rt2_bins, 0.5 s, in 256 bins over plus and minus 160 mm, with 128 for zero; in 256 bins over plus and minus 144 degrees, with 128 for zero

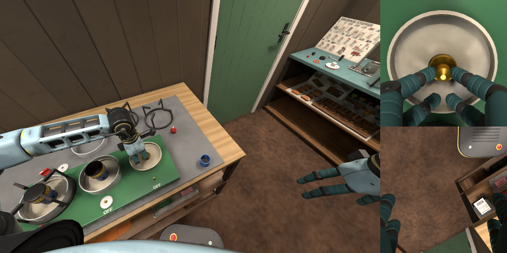R 274 -348 220, -1 0 -100, 0 100 0, 112, tips 19 -66 131, 19 66 131, -19 66 131, -19 -66 131. L 385 249 72, 0 -1 -100, -79 -61 1, 14, tips 19 15 131, 19 -16 131, -19 -11 129, -19 10 129. Base. Camera 128 9 612, 63 7 -77, 11 -99 0

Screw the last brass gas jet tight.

0 128 128 128 128 128 128 0 128 128 128 128 128 128 128 128 128 128 128 128 142 128 128 128 128 79 255 128 126 127 128 132 126 128 131 127 128 125 127 128 128 128
